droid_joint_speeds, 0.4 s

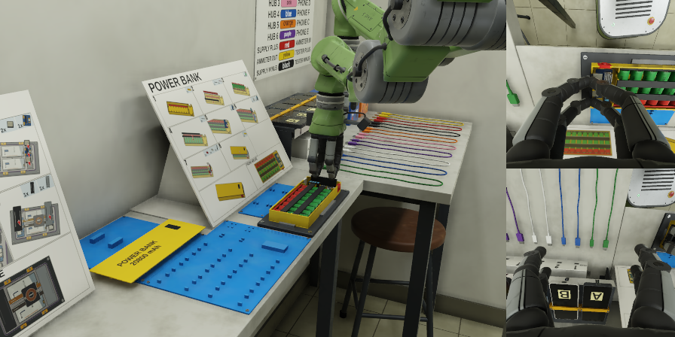R joints 52 -24 84 46 129 135 -12, 326 -512 145, 0 0 -100, 0 100 0, 126, tips 18 -74 147, 18 74 147, -18 74 147, -18 -75 146. L joints -64 38 3 52 142 114 111, 321 -296 44, 1 0 -100, 10 99 0, 0, tips 19 2 145, 18 -6 146, -18 -4 145, -18 6 146. Torso joints 764. Base. Camera 127 829 420, 29 -90 -31, -95 -32 3

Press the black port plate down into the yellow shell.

[0.00, -0.05, 0.02, 0.03, 0.00, 0.00, 0.00, 0.00, 0.000, 0.000, 0.000, 0.000, 0.000, 0.000, 0.000, 0.000, 0.000, 0.000, 0.000, 0.000, -0.01, -0.09, 0.13, 0.10, -0.07, 0.14, -0.69, 1.00, 0.001, -0.004, -0.003, 0.000, 0.005, -0.002, 0.000, 0.004, -0.003, 0.000, -0.005, -0.003, 0.002, 0.000, -0.001, -0.001]
